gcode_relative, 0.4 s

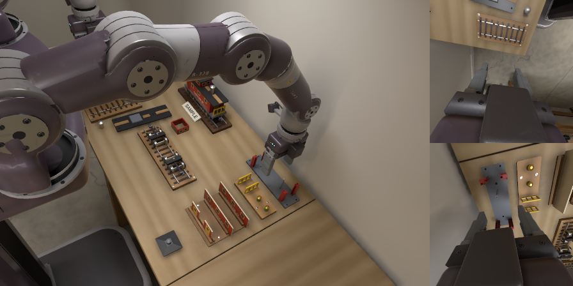R 582 -223 880, 0 0 -100, -100 0 0, 70. L 285 326 972, 0 -1 -100, -100 1 0, 57. Base. Camera 89 -555 1563, 42 52 -75, 84 -53 10

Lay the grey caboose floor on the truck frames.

T1 G91 G1 X2.4 Y-0.9 Z-38.3
